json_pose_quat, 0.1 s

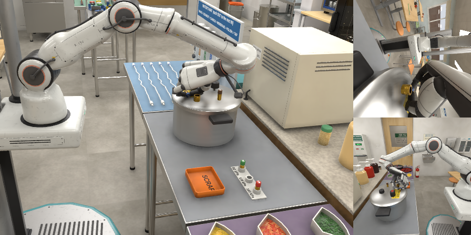R 586 58 181, -10 68 -72, -99 -10 4, 2, tips 24 48 154, 26 81 156, 9 62 92, -14 58 82, -30 59 75. Base. Camera 333 -1186 735, 15 87 -46, 99 -15 5
{"arm": {"position": [0.586, 0.058, 0.181], "rotation": [0.234, -0.684, 0.627, 0.291], "gripper": 0.002, "thumb": [0.024, 0.048, 0.154], "index": [0.026, 0.081, 0.156], "middle": [0.009, 0.062, 0.092], "ring": [-0.014, 0.058, 0.082], "little": [-0.030, 0.059, 0.075]}, "base": [0.000, 0.000, 0.000]}

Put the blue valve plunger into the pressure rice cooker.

{"arm": {"position": [0.586, 0.057, 0.183], "rotation": [0.234, -0.683, 0.627, 0.291], "gripper": 0.000, "thumb": [0.025, 0.051, 0.153], "index": [0.026, 0.079, 0.155], "middle": [0.009, 0.064, 0.090], "ring": [-0.015, 0.060, 0.080], "little": [-0.030, 0.059, 0.074]}}
